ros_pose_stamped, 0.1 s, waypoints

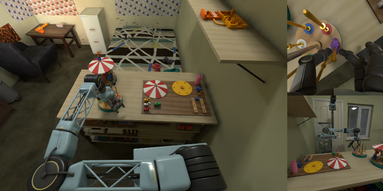R 587 399 107, 18 -16 -97, -76 -65 -3, 23, tips 0 -24 175, 30 99 174, 0 22 178, -30 99 174. Camera 15 198 889, 61 -5 -79, -8 -100 0
pose: {position: {x: 0.5868, y: 0.3986, z: 0.1067}, orientation: {x: 0.901, y: -0.418, z: 0.115, w: 0.036}}
gripper: {position: 0.0225}
thumb: {thumb_x: 0.0000, thumb_y: -0.0239, thumb_z: 0.1755}
index: {index_x: 0.0303, index_y: 0.0993, index_z: 0.1736}
middle: {middle_x: 0.0000, middle_y: 0.0220, middle_z: 0.1781}
ring: {ring_x: -0.0303, ring_y: 0.0989, ring_z: 0.1740}

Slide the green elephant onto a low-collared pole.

pose: {position: {x: 0.5868, y: 0.3987, z: 0.1067}, orientation: {x: 0.901, y: -0.418, z: 0.111, w: 0.037}}
gripper: {position: 0.0291}
thumb: {thumb_x: 0.0000, thumb_y: -0.0269, thumb_z: 0.1755}
index: {index_x: 0.0303, index_y: 0.1153, index_z: 0.1636}
middle: {middle_x: 0.0000, middle_y: 0.0258, middle_z: 0.1781}
ring: {ring_x: -0.0303, ring_y: 0.1189, ring_z: 0.1620}
